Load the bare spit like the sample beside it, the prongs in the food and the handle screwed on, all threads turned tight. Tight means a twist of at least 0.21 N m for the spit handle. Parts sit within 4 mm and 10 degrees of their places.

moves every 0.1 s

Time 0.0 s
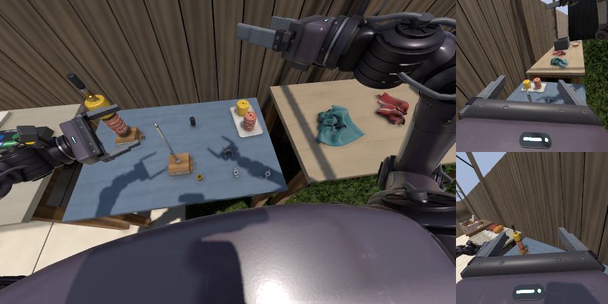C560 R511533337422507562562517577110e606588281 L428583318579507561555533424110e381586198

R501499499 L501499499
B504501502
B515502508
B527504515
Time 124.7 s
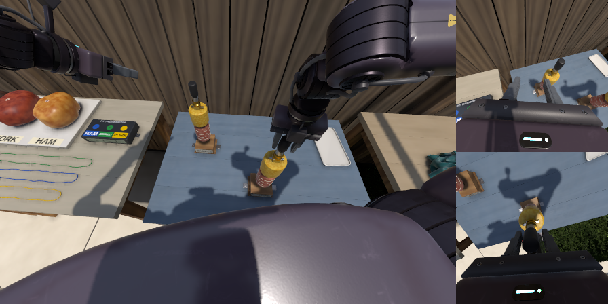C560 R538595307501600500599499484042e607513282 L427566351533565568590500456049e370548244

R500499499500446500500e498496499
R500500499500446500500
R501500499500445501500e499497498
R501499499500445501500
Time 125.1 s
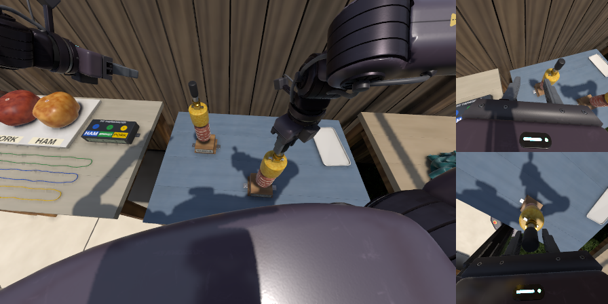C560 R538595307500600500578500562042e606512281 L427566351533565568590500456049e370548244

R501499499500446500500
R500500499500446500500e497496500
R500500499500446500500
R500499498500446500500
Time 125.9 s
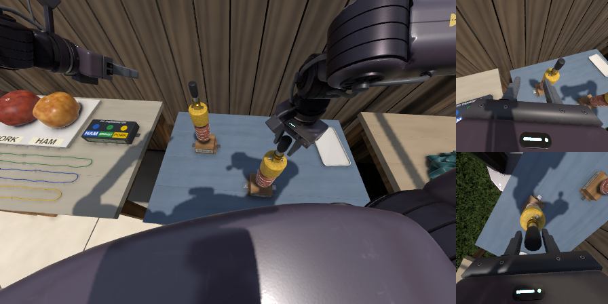C560 R538595307501600500431501572042e606511281 L427566351533565568590500456049e370548244

R500499499500449500500
R500499499500468500493
R500500499500489500493
R501500499500499500493
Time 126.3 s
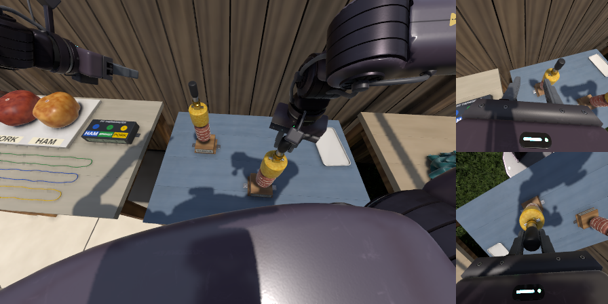C560 R538595307500600500409500540029e606511281 L427566351533565568590500456049e370548244

hold
R501500498500500500493
hold
hold
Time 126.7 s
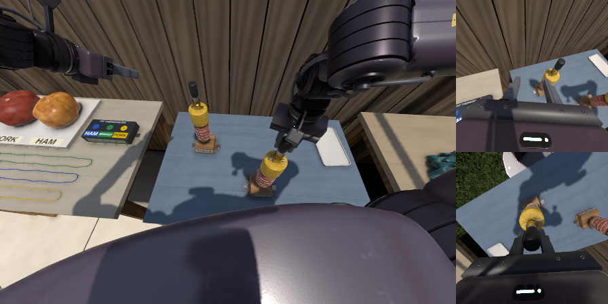C560 R538595306500600500409500541029e606512280 L427566351533565568590500456049e370548244

R501501499500523500500e498499502
R501502499500547500500
R501502499500554500500e498502504
R501502499500555500500
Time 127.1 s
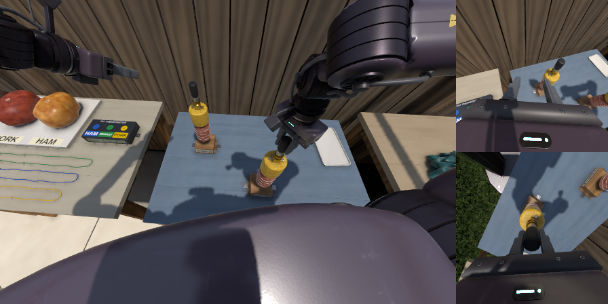C560 R538595307500600500452500588029e607512281 L427566351533565568590500456049e370548244

R501502499500556500500e499502503
R501502499500555500500
R501503499500555500500
R501503499500555499500e498501504
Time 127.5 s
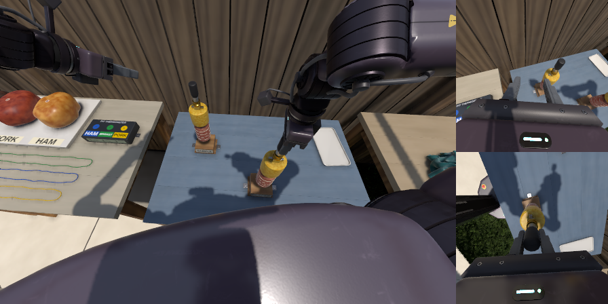C560 R538595307500600500532500595029e607514282 L427566351533565568590500456049e370548244

R501502499500556499500
R502502499500556499500
R502502499500555499500e499501503
R502502499501555499500
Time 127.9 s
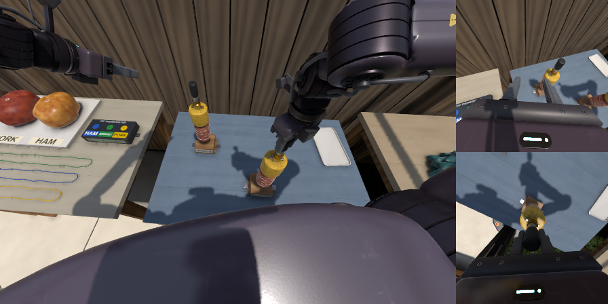C560 R538595307500600499592500540029e607515282 L427566351533565568590500456049e370548244

R502502499501555499500e498500503
R502502499500555499500
R501502499500555499500
R501502499500555499500e497500504
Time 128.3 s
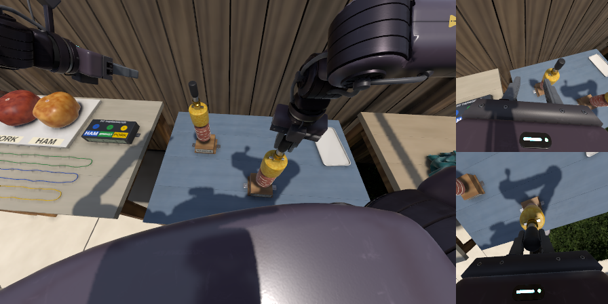C560 R538595307499600500591500459029e608516283 L427566351533565568590500456049e370548244

R502502499500556499500
R502502499500556499500e498500503
R502502499500555499500
R502502499500555499500e496493499
